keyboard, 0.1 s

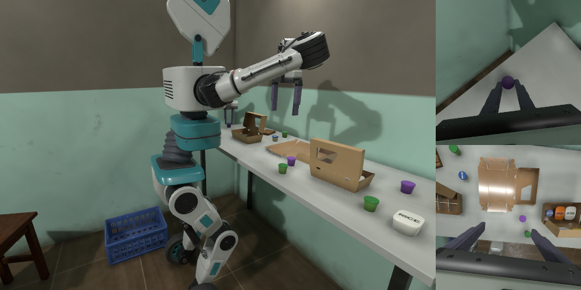R 291 156 959, 0 100 0, 41 0 -91, 128. L 78 347 1607, 2 97 26, 100 0 -6, 36. Base. Camera 390, 0 31 95, 100 1 0

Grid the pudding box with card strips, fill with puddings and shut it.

L> r11 s3 x3
